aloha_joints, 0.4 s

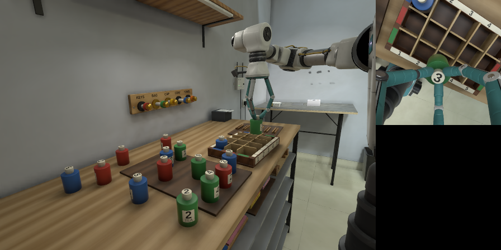R joints 98 45 -79 122 -81 101 -11, 379 -108 156, -1 -1 -100, 0 -100 1, 16, tips 0 -15 198, 12 7 199, -13 8 199. Torso joints 278. Base. Camera 104 604 303, 65 -72 -23, -75 -66 -5
[1.706, 0.778, -1.376, 2.138, -1.422, 1.760, -0.192, 0.09, 0.000, -0.015, 0.198, 0.012, 0.007, 0.199, -0.013, 0.008, 0.199, 0.278, 0.000, 0.000, 0.000]

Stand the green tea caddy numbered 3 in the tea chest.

[1.705, 0.814, -1.368, 2.162, -1.409, 1.772, -0.202, 0.01, 0.000, -0.003, 0.194, -0.004, -0.003, 0.193, 0.005, -0.002, 0.191, 0.278, 0.000, 0.000, 0.000]
